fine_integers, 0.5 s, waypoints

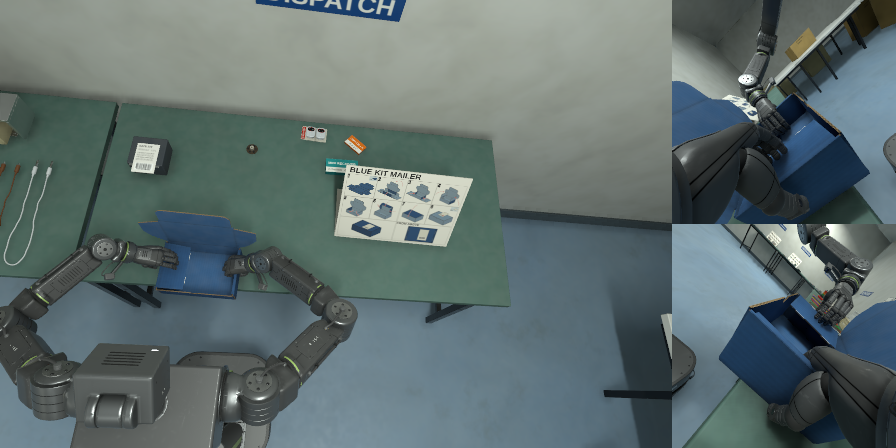R 440 -78 813, 0 9 -100, 1 100 9, 21, tips 13 23 104, 18 56 105, 4 57 105, -11 57 102, -23 59 92. L 437 142 872, 1 -24 -97, -2 97 -24, 55, tips 13 -6 105, 17 -73 105, 3 -74 105, -10 -74 102, -23 -75 91. Base. Camera 96 -260 2227, 36 -10 -93, 3 -99 12
44027,-7837,81350,105,31372,1428,2104,1269,2283,10412,1784,5643,10489,383,5651,10475,-1079,5660,10186,-2306,5868,9169,43661,14208,87212,-314,31153,-3798,5519,1260,-565,10451,1739,-7337,10520,301,-7352,10507,-1016,-7373,10176,-2333,-7534,9138,0,0,0

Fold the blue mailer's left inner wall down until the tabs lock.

43935,-7723,80647,92,31388,1575,1836,1254,2601,10491,1781,5650,10488,382,5658,10472,-1082,5653,10189,-2297,5853,9168,43919,14341,86119,79,31368,-1621,5562,1268,-554,10451,1743,-7335,10520,400,-7423,10596,-1015,-7386,10177,-2326,-7534,9139,-2,5,2
